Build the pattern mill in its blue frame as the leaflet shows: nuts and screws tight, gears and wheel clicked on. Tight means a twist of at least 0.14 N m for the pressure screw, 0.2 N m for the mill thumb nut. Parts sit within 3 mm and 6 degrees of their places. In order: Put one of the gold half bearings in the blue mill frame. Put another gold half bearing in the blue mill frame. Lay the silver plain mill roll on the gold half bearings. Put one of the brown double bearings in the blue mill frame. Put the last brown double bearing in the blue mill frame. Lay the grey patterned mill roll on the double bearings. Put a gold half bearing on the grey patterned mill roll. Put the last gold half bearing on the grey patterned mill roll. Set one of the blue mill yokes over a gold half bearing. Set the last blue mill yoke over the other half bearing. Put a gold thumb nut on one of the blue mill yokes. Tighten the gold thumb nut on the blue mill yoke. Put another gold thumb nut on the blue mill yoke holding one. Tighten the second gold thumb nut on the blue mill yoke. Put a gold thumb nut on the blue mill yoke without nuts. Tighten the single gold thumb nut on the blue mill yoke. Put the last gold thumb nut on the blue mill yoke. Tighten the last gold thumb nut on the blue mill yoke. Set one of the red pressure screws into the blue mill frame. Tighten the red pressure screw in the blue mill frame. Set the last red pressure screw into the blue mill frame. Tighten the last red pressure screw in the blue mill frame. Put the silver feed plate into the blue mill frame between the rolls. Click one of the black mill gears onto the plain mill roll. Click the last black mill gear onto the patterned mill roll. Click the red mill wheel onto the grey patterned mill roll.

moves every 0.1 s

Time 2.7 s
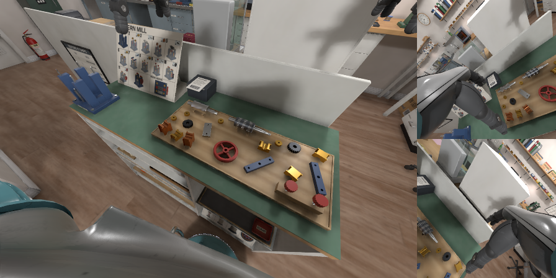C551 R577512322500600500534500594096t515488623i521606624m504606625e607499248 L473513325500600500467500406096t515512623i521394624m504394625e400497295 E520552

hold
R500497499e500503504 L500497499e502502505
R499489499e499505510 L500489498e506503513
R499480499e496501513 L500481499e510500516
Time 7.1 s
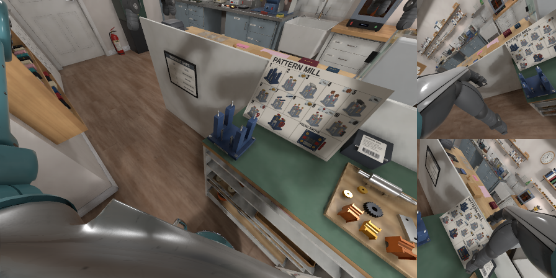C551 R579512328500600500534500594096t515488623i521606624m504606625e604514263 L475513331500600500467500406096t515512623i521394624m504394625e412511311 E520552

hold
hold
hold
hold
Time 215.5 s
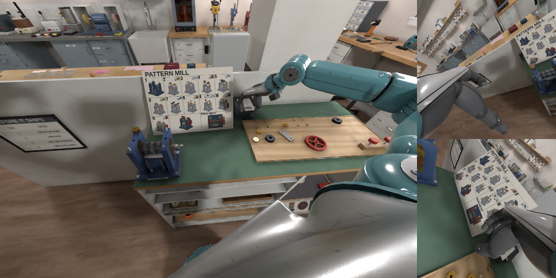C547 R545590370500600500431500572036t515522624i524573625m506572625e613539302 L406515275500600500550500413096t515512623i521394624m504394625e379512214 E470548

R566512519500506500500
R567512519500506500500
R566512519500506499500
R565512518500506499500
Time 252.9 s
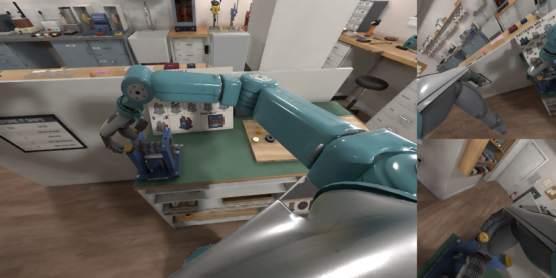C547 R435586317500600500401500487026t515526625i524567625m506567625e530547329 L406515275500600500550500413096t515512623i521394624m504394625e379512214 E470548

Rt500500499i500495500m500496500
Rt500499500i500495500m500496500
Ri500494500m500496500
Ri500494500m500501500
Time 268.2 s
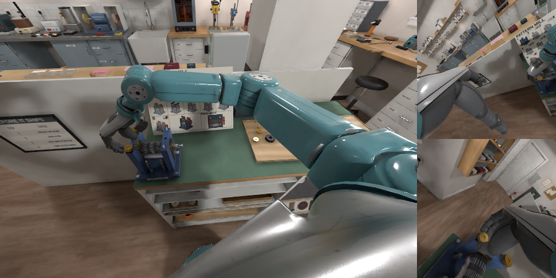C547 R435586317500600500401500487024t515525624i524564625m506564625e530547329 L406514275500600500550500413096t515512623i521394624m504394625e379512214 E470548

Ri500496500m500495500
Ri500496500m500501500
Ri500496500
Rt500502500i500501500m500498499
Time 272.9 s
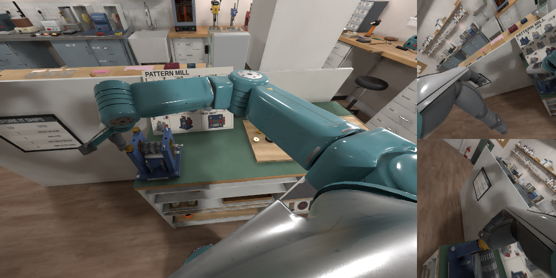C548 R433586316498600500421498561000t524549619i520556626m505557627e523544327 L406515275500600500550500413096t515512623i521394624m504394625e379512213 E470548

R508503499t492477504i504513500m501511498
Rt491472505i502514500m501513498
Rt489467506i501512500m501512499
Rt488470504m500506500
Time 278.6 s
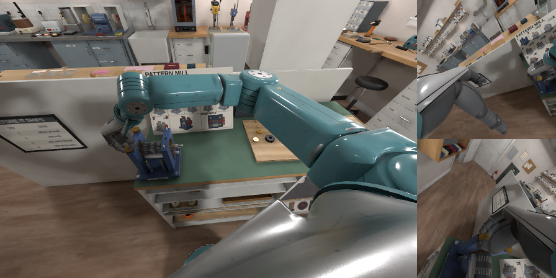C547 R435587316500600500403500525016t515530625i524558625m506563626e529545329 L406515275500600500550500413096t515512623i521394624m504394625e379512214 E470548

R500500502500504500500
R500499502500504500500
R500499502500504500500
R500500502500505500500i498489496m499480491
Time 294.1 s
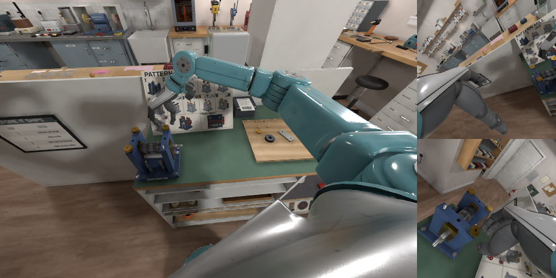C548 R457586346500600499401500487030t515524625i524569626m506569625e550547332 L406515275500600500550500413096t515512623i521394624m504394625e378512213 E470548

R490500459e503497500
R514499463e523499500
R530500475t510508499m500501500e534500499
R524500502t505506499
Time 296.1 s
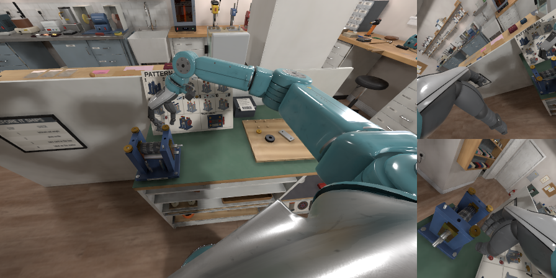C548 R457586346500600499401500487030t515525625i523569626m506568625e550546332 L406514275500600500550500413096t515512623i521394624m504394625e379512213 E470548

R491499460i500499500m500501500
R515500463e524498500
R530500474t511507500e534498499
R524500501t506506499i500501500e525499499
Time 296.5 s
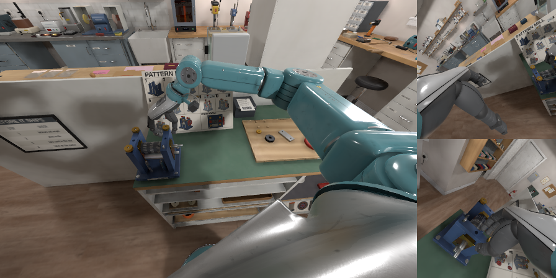C547 R464586335500600500401500488030t515524625i524569625m506569625e557546333 L406515275500600500550500413096t515512623i521394624m504394625e379512214 E470548

R506501523t501502500e503501500
R497501535t499500500e489500501
R499501541
R492501526m499494499
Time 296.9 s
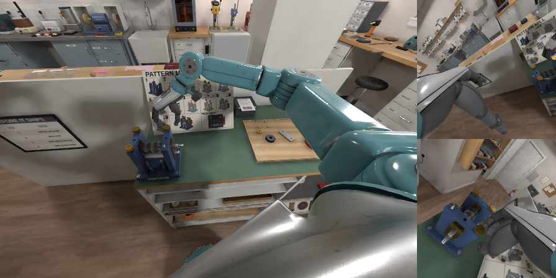C547 R463586347500600499401500487033t515524624i524573626m506570625e556546333 L406515275500600500550500413096t515512623i521394624m504394625e379512214 E470548

R477501504i499493499m500498500
R476500478
R491500460i500499500m500501500
R515500463
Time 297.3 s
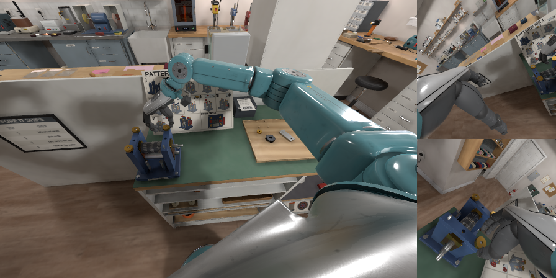C548 R458586338501600500401501487039t508516625i524569625m506569625e550546332 L406515275500600500550500413096t515512623i521394624m504394625e379512213 E470548

R530500474t510508500e534498499
R524500501
R506500523t501502500
R497501535
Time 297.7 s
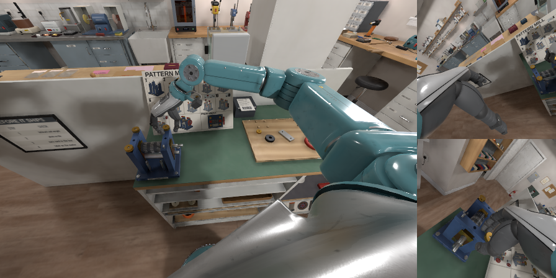C547 R464586340500600500401500487033t516525624i524569626m507575627e558546333 L406515275500600500550500413096t515512623i521394624m504394625e379512214 E470548

R499501541m499496499
R492502527m499494499
R478502504
R477500477m500499500
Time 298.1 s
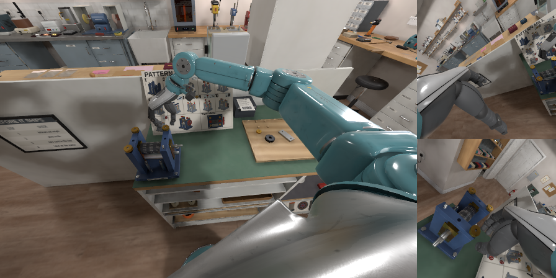C548 R457587346500600499401500487030t515525625i524569626m506569625e550546332 L406515275500600500550500413096t515512623i521394624m504394625e379512213 E470548

R491499459m500501500e504497500
R514499463e523497500
R530499475t510508500e533499499
R524500502e525500499
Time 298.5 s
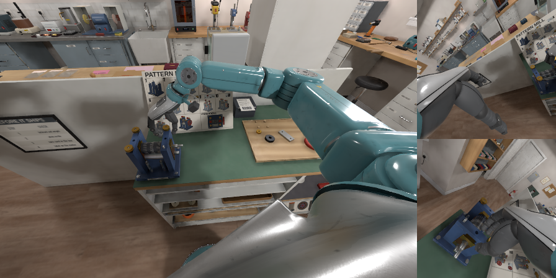C547 R464586335500600500401500488031t516524625i524569626m506570625e557545333 L406515275500600500550500413096t515512623i521394624m504394625e379513214 E470548

R506501523t501501500
R497501535t499500500
R499501541m499495499
R492502527
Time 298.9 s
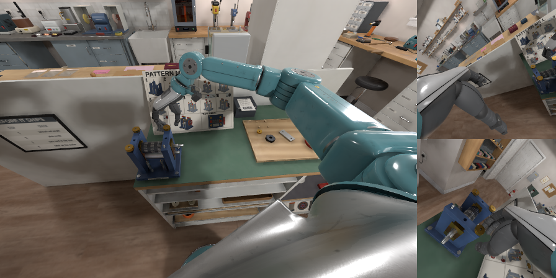C547 R463586347500600500401500487032t515524625i524573626m506570625e556546333 L406515275500600500550500413096t515512623i521394624m504394625e379512214 E470548

R478502504
R477500477
R491499459e504497500
R514500463m500501500e523497500
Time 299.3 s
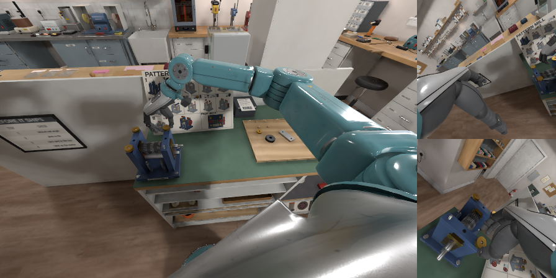C548 R458587338501600500401501487038t508516625i524569626m506569625e551545332 L406515275500600500550500413096t515512623i521394624m504394625e379512213 E470548

R530500475t510508500e534498499
R525500502
R506500523t501502500
R496500535
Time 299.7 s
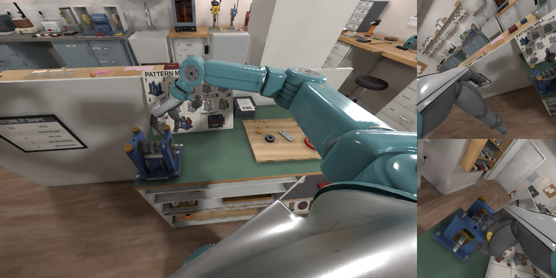C547 R464586340500600500401500487033t516525625i524569626m507575627e558545333 L406515275500600500550500413096t515512623i521394624m504394625e379512214 E470548

R499501541m499496499
R492501526m499493499
R478501505m500498500
R481500486
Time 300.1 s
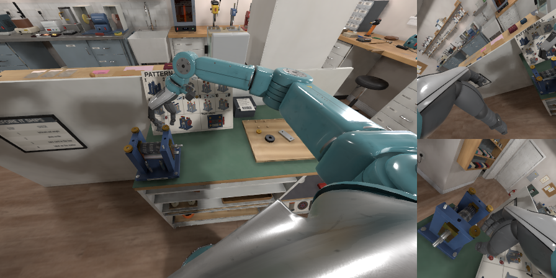C548 R458586346500600499401500487029t515525625i524569626m506569625e550546332 L406515275500600500550500413096t515512623i521394624m504394625e379512213 E470548

R501500478
R513500483
hold
hold
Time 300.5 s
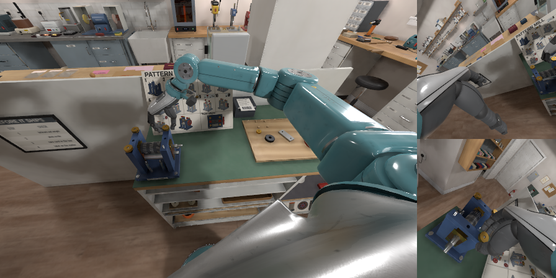C547 R460586341500600500401500488030t515524625i524569626m506569626e553546333 L406514275500600500550500413096t515512623i521394624m504394625e378512214 E470548

hold
hold
hold
hold
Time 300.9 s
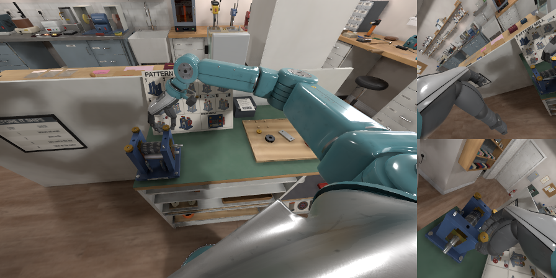C547 R460587341500600500401500488030t515525625i524569626m506569626e554546333 L406515275500600500550500413096t515512623i521394624m504394625e379512214 E470548

Rt500502500i500498500m500498500
Rt500506500i500494500m500495500
Rm500494500
Rt500501500i500494500m500494500
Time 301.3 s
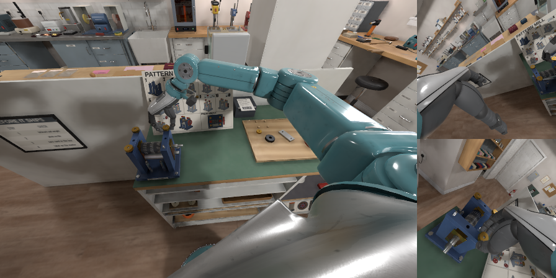C547 R461587341500600500401500488022t515527625i524564626m506564626e554546333 L406515275500600500550500413096t515512623i521394624m504394625e379512214 E470548

Ri500494500m500494500
Rt500505499i500498499m500498499
Rt502519495i499494498m500494497
Rt503531489i498490496m499489494
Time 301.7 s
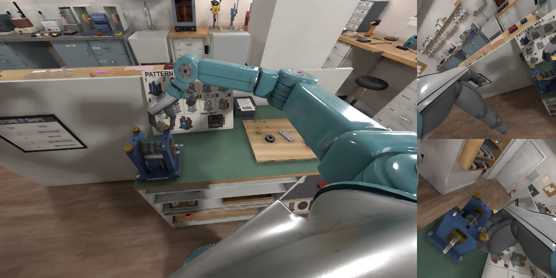C547 R461587341500600500401500488019t515529625i524561625m507563626e554546333 L406515275500600500550500413096t515512623i521394624m504394625e379512214 E470548

Rt504535485i497486494m499485492
Rt503533486i497485494m499484492
hold
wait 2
R499499500500506500500e503495500
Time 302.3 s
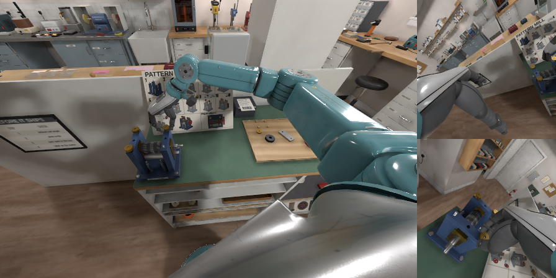C547 R461587341501600500401500488017t516530624i523561625m506562625e554546333 L406515275500600500550500413096t515512623i521394624m504394625e379512214 E470548

R499499500500511500500
R499499500500514501500
R499499500500515501500t502530488i498488495m499485493
R499499500500515500500t503531487i498487495m499484493
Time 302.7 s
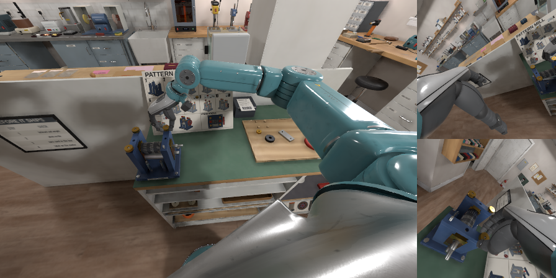C547 R460587340500600499400500508016t514530624i523560625m505563625e556544333 L406515275500600500550500413096t515512623i521394624m504394625e379513214 E470548

R499499500500514500500t504533486m500483492
R499499500501514500500
R499499501501515500500
R499499501500515500500
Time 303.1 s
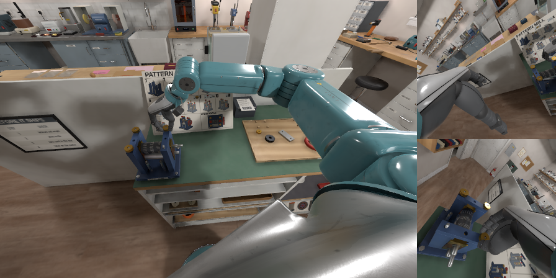C547 R460587340500600500404500529016t512530624i523559624m508564625e556544333 L406515275500600500550500413096t515512623i521394624m504394625e379513214 E470548

R499499501500515500500
R499499501500515500500e497495501
R500499501500515500500t510533486i498489496m497481491
R500499502500515500500
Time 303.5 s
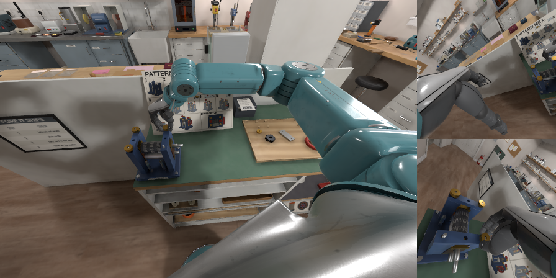C547 R460586340500600500412500548016t509531624i524558624m507565626e555542333 L406514275500600500550500413096t515512623i521394624m504394625e379512214 E470548

R500499502500515499500t513532486m498480491
R500499502500515499500
R500499501500515500500
R499499500500515500500
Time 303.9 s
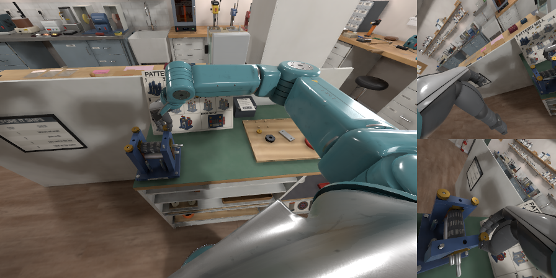C547 R460586341500600500424500565016t510531624i524559625m508564625e553542333 L406514275500600500550500413096t515512623i521394624m504394625e379512214 E470548

R499500500500515500500t513533486i497487495
R499499500500515499500
R499499500500514499500
R500500500500511500500
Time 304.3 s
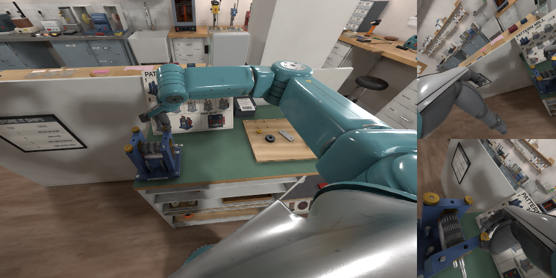C547 R460586341500600500439500579016t510531624i524559625m508564625e549542333 L406514275500600500550500413096t515512623i521394624m504394625e379512214 E470548

R500499500501507500500t515533486
R500499500500505500500
R499500500500505500500
R500500500500506500500t516533486e494496499
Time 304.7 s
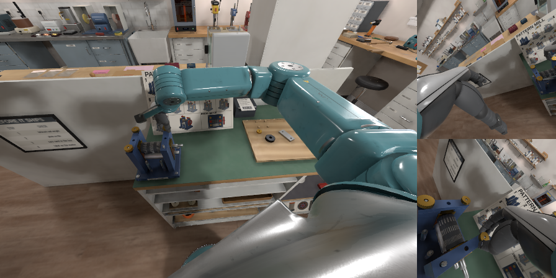C547 R460586341500600500445500583016t511531624i524559625m508564625e547542333 L406514275500600500550500413096t515512623i521394624m504394625e379512214 E470548

R500499500500505499500
R499500500500503499500t516533485m497480490
R499500499500502500500
R502500500t502527488m497479490
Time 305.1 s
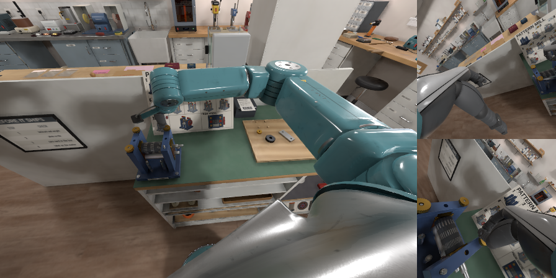C548 R460587341500600500448500586000t528551617i523555623m507559624e546541332 L406515275500600500550500413096t515512623i521394624m504394625e379513213 E470548

Rt491511496i498489496m498485494
Rt491511495
R502499499500500500500t492512494i498488495m499485493
Rt492512494i498487495m498483493
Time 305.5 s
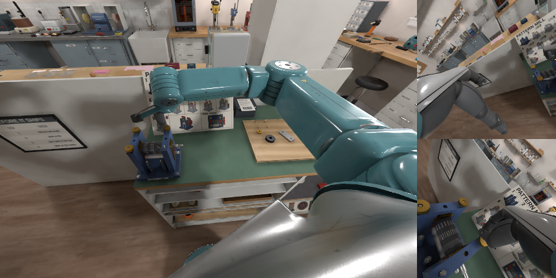C548 R459587342499600501448499586000t527552618i523555624m507558625e546541332 L406515275500600500550500413096t515512623i521394624m504394625e379513213 E470548

hold
Rt492513494i498486495
Rt494513493i498485494m500485492
R504501496t495507496i499488495m501489493
R505501495t492490503i500501499m501500498
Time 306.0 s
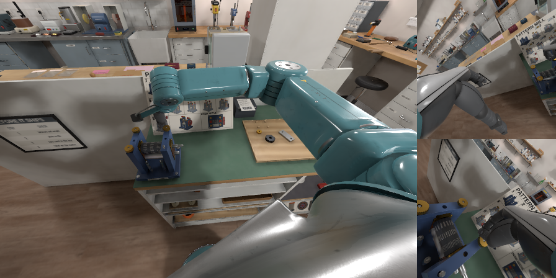C548 R459587342499600501448499586000t527552618i524557625m505557625e546541332 L406515275500600500550500413096t515512623i521394624m504394625e379513213 E470548

R505501495499500498500t489474506i500512501m501511500
Rt489470506i501514501m501513500
Rt488468506i500511501m501512500
Rt487473503m501505500
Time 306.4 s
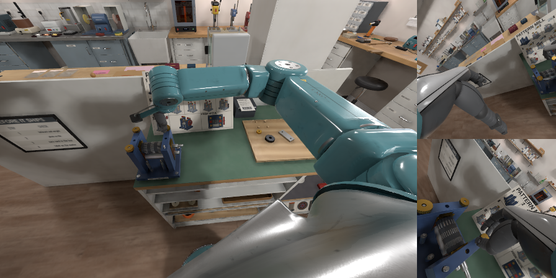C547 R460586341500600500448500586029t519527623i524570626m506570625e546541333 L406515275500600500550500413096t515512623i521394624m504394625e379513214 E470548

Rt494490501
Rt499501500
Rt502505500i500500499m500499500
Rt502505500i500499499
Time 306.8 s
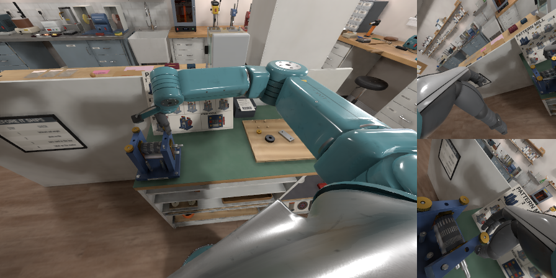C547 R460587341500600500448500586037t514520624i524572626m507571625e546541333 L406515275500600500550500413096t515512623i521394624m504394625e379513214 E470548

hold
hold
hold
R500499500500492500500t500499500
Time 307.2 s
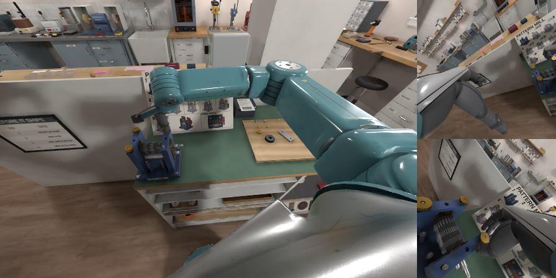C547 R460587341501600500447500585034t515522624i524571625m507571625e546541333 L406515275500600500550500413096t515512623i521394624m504394625e379513214 E470548

R500499500500484500500t500504500i500498500m500498500
R501500500500481501500t500501500i500499500m500499500
R501500500500481501500t500504500i500498500m500498500
R501500501500481500500t500499500i500501500m500501500
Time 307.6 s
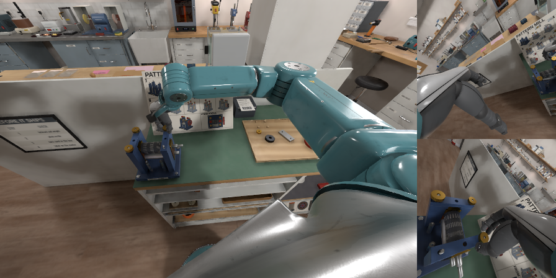C547 R460587341500600500426500567030t515525624i523569625m507569625e551542333 L406515275500600500550500413096t515512623i521394624m504394625e379513214 E470548

R500500501500481500500
R500500501500481500500
R500500500500481500500
R500500500500481500500e507498500
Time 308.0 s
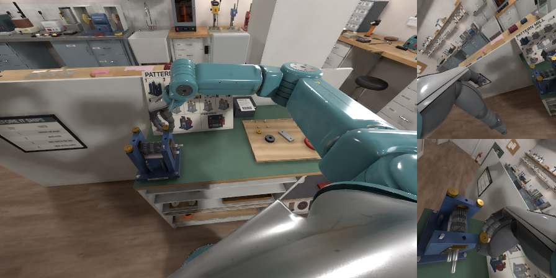C547 R460587341500600500410500545033t515523624i524571625m507571625e555543333 L406515275500600500550500413096t515512623i521394624m504394625e379513214 E470548

R500500500500481501500
R500500501499481501500
R501500501499481500500
R501500501500481500500
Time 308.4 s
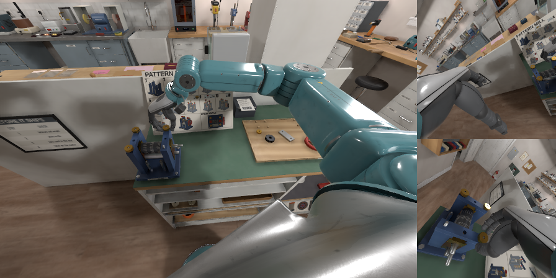C547 R460586341500600500402500518033t515523624i524571625m507571625e556543333 L406515275500600500550500413096t515512623i521394624m504394625e379513214 E470548

R500500500500481500500
R500500500500482500500
R500500500500483500500
R500500500500487500500
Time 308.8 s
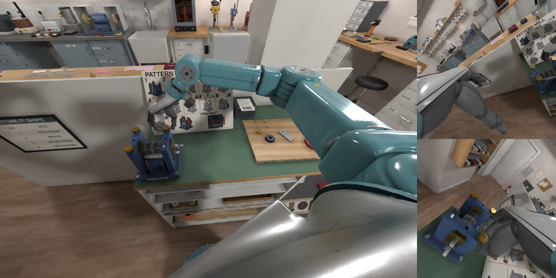C547 R460587341499600500400499493033t515523624i524571625m507571625e555544333 L406515275500600500550500413096t515512623i521394624m504394625e379513214 E470548

R500500500500491500500
hold
hold
hold
Rt500504500i500496500m500496500
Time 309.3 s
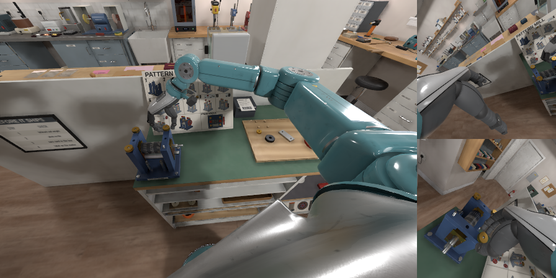C547 R460586341499600500401499488032t515523624i524570625m507570625e554545333 L406515275500600500550500413096t515512623i521394624m504394625e379513214 E470548

hold
Rt500504500i500495500m500496500
R500500500500499500500t500503500i500495500m500496500
Rt500498500i500495500m500496500
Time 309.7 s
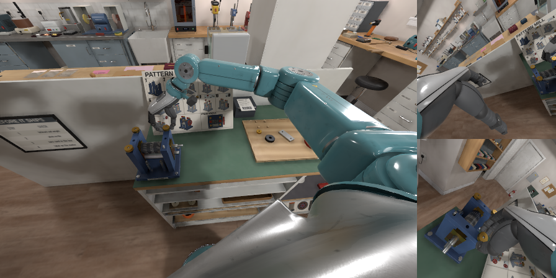C547 R460586341499600500401499487023t515527624i524564625m507565625e554545333 L406515275500600500550500413096t515512623i521394624m504394625e379513214 E470548

R500500500500500500500i500495500m500496500
Ri501500500m500495500
Rt500500501i500499500m499500500
Rt501511498i499495498m499496498
Rt502522493i498489496m499491495
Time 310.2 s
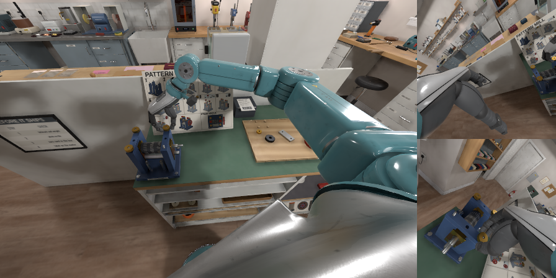C547 R460586341499600500401499487021t515527624i524562625m506563625e554545333 L406515275500600500550500413096t515512623i521394624m504394625e379513214 E470548

Rt503531488i497484494m500486493
Rt503529489
Ri497484494m499485494
hold
hold
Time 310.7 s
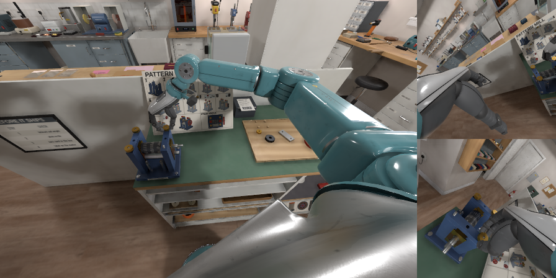C547 R461586341499600500401499487017t514529624i523560625m505561625e554545333 L406515275500600500550500413096t515512623i521394624m504394625e379513214 E470548

R500500500500505500500
R500500500500509500500
R500500500500511500500t505529488e505494500
R500500501500511500500
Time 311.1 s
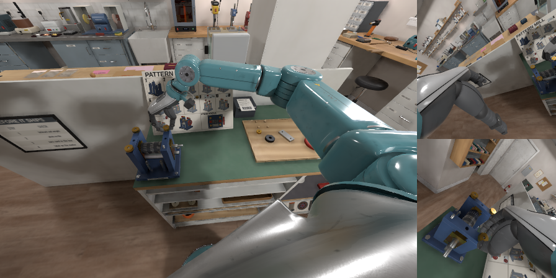C547 R460587341500600500400500499017t513529624i523560625m505562625e555544333 L406515275500600500550500413096t515512623i521394624m504394625e379513214 E470548

R500500501500511500500
R500500501500511500500
R500500501500511500500
R500500501500511499500
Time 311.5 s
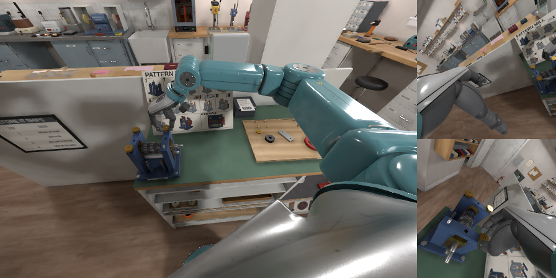C547 R460587341499600500401499514016t513529624i523559625m505562625e556543333 L406515275500600500550500413096t515512623i521394624m504394625e379513214 E470548

R500500501500512499500
R500500501500512500500t506529489i498487495m500484492
R500499501500511500500
R500499501500511500500
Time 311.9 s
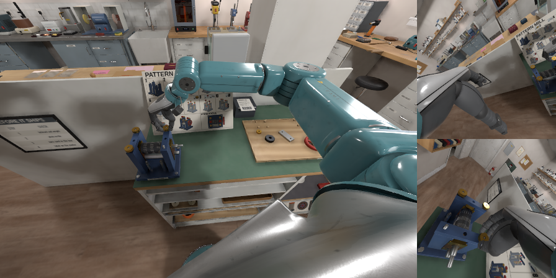C547 R460587341500600500404500530016t512530623i524559625m505562625e556542333 L406515275500600500550500413096t515512623i521394624m504394625e379513214 E470548

R500500501500511500500
R500500501500511500500t509529489
R500499500500511500500
R500500500500511500500e496495500
